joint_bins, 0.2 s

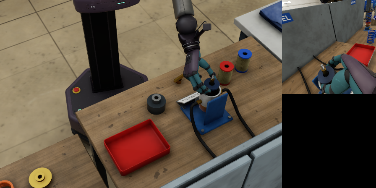R joints -63 59 -36 94 59 -17 55, 641 320 174, 56 54 -63, 69 -72 0, 47, tips 15 15 124, 24 78 125, 7 77 125, -10 40 59, -21 40 54. Torso joints 750. Camera 1494 -103 1238, -63 12 -77, 22 98 -2

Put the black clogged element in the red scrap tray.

126 124 124 129 131 132 124 86 128 128 128 128 128 128 128 128 128 128 128 127 128 128 128 128
